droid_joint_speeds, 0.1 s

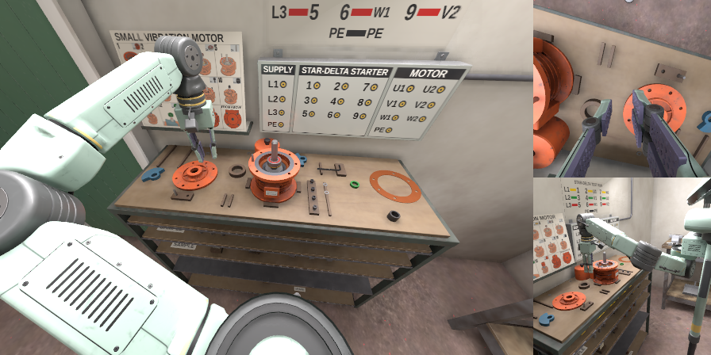R joints -81 111 73 91 68 105 147, 650 259 177, 0 0 -100, -30 95 0, 26. Torso joints 618. Base. Head 9 43. Camera 238 13 492, 72 11 -68, 15 -99 0

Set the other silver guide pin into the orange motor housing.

[-0.36, -0.23, 0.12, 0.03, 0.22, -0.13, 0.31, 0.78, 0.002, 0.000, 0.000, 0.00, 0.00, 0.00]
